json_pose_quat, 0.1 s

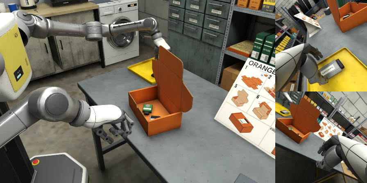R 505 -395 202, 19 6 -98, 93 31 20, 26, tips 15 30 134, 25 71 136, 7 72 135, -11 44 72. L 792 302 77, 0 0 -100, -55 84 1, 70, tips 12 -8 134, 26 -94 136, 7 -94 135, -11 -43 71. Base. Camera 522 -871 667, 8 83 -55, 99 -12 -3
{"right": {"position": [0.505, -0.395, 0.202], "rotation": [0.060, 0.582, 0.807, 0.083], "gripper": 0.026, "thumb": [0.015, 0.030, 0.134], "index": [0.025, 0.071, 0.136], "middle": [0.007, 0.072, 0.135], "ring": [-0.011, 0.044, 0.072]}, "left": {"position": [0.792, 0.302, 0.077], "rotation": [0.001, 0.284, -0.959, -0.003], "gripper": 0.070, "thumb": [0.012, -0.008, 0.134], "index": [0.026, -0.094, 0.136], "middle": [0.007, -0.094, 0.135], "ring": [-0.011, -0.043, 0.071]}, "base": [0.000, 0.000, 0.000]}

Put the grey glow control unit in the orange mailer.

{"right": {"thumb": [0.015, 0.029, 0.134]}, "left": {"position": [0.790, 0.298, 0.047], "rotation": [0.001, 0.285, -0.959, -0.002], "thumb": [0.012, -0.007, 0.134], "middle": [0.007, -0.094, 0.136], "ring": [-0.011, -0.044, 0.071]}}
